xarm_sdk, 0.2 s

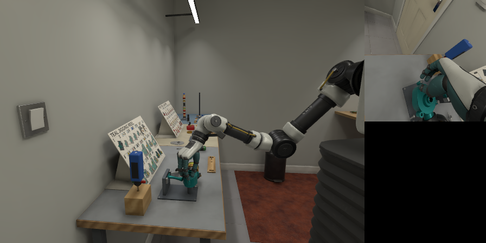R 582 -264 911, 4 6 -100, 86 50 7, 13, tips 15 33 125, 24 61 126, 6 61 125, -10 40 66, -22 39 59. Base. Camera 699 507 1300, -12 -97 -21, -99 12 -2
arm.set_servo_cartesian([581.7, -264.2, 910.5, 176.2, -2.1, 120.1])
arm.set_gripper_position(113)
arm.move_thumb(15.0, 32.8, 124.7)
arm.move_index(23.8, 60.5, 125.7)
arm.move_middle(5.9, 60.6, 125.1)
arm.move_ring(-9.9, 40.0, 65.9)
arm.move_little(-21.6, 39.3, 59.0)
base.move(0.0, 0.0, 0.0)

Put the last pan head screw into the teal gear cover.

arm.set_servo_cartesian([577.8, -263.2, 921.6, 176.3, -2.1, 120.1])
arm.set_gripper_position(171)
arm.move_thumb(15.0, 29.7, 124.7)
arm.move_index(23.9, 63.4, 125.8)
arm.move_middle(5.8, 64.1, 125.2)
arm.move_little(-21.2, 39.8, 58.7)
base.move(0.1, -0.2, 0.0)
